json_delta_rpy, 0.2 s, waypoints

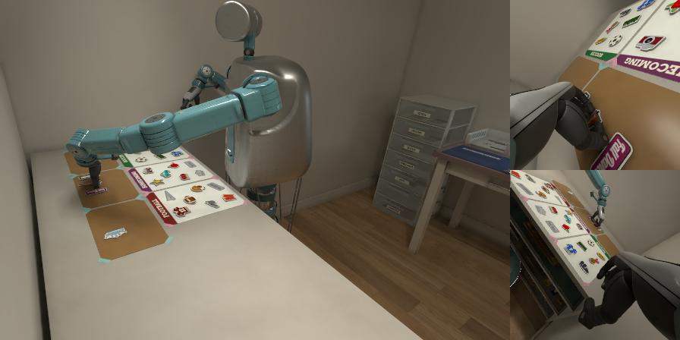R 285 -410 132, 0 0 -100, 76 65 0, 28, tips 16 17 106, 16 77 108, 6 43 74. L 616 62 -4, 0 0 -100, -25 97 0, 13, tips 17 -27 107, 17 -66 108, 6 -44 74. Base. Camera 282 1112 535, -20 -89 -41, -98 19 7

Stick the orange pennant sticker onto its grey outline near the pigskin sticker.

{"right": {"position": {"x": 0.2, "y": -0.1, "z": -0.1}, "thumb": {"thumb_x": -0.1, "thumb_y": -0.2, "thumb_z": -0.1}, "index": {"index_x": 0.0, "index_y": 0.1, "index_z": 0.0}, "middle": {"middle_x": 0.0, "middle_y": 0.0, "middle_z": -0.1}}, "left": {"position": {"x": -0.1, "y": -0.1, "z": -1.2}, "rotation": {"roll": -0.1, "pitch": 0.0, "yaw": 0.0}, "grip": 0.00, "thumb": {"thumb_x": 0.9, "thumb_y": -9.5, "thumb_z": -4.4}, "index": {"index_x": 2.0, "index_y": 8.2, "index_z": -4.4}, "middle": {"middle_x": 0.0, "middle_y": 0.0, "middle_z": -2.8}}}
